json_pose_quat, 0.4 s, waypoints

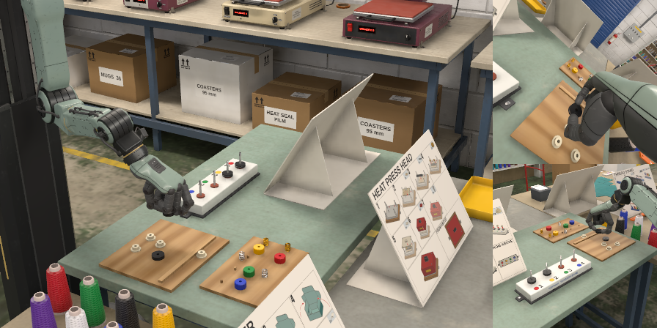R 514 -62 84, 0 -1 -100, 99 17 0, 14, tips 22 33 129, 24 78 131, 8 54 76, -14 52 67. Base. Camera 1587 -1248 988, -52 74 -43, 82 57 -2
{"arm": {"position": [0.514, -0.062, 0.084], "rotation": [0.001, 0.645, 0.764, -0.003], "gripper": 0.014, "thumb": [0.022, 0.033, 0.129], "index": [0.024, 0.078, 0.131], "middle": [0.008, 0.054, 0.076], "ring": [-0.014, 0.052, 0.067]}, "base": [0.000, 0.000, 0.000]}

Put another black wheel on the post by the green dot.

{"arm": {"position": [0.485, 0.080, 0.104], "rotation": [-0.001, 0.644, 0.765, 0.000], "gripper": 0.000, "thumb": [0.022, 0.037, 0.127], "index": [0.024, 0.072, 0.128]}}
